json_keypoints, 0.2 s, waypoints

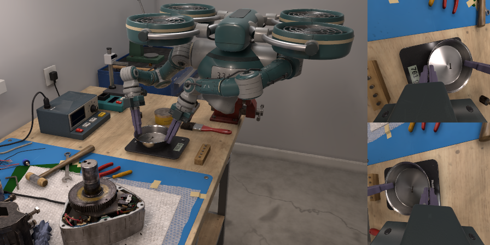R 179 -336 46, 32 27 -91, -16 -93 -33, 2. L 203 -200 45, 20 -36 -91, -16 -93 34, 2. Camera 1291 207 678, -86 -27 -44, -31 95 1
{"right": {"points": [141.2, -368.4, 154.7, 181.1, -326.0, 49.2, 177.5, -346.9, 41.8]}, "left": {"points": [178.9, -156.9, 154.1, 201.2, -210.8, 48.6, 204.7, -190.0, 41.1]}}

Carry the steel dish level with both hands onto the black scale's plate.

{"right": {"points": [141.3, -368.4, 154.6, 182.8, -316.7, 52.4, 175.9, -356.2, 38.4]}, "left": {"points": [179.9, -156.1, 153.0, 199.9, -219.9, 51.2, 206.5, -180.6, 36.7]}}
